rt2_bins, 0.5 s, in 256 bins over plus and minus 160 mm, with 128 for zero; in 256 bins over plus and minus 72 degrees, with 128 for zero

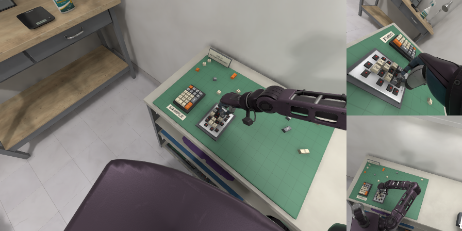R 462 -39 60, 0 0 -100, 35 94 0, 4, tips 13 27 104, 13 50 106, 6 37 56, -8 34 50, -18 34 45. Base. Camera 109 26 586, 42 20 -89, 42 -91 0

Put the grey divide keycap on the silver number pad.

0 127 132 128 127 128 130 255 128 128 128 128 128 128 128 128 128 128 128 128 128 128 128 128 128 128
